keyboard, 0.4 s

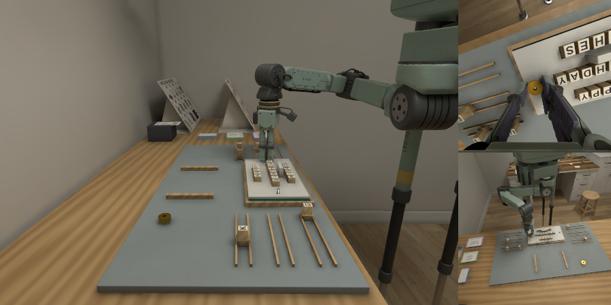R 120 281 877, 0 100 0, -34 0 -94, 26. Base. Camera 340, 0 30 95, 100 2 0

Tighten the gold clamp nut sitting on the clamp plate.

> e45 x3
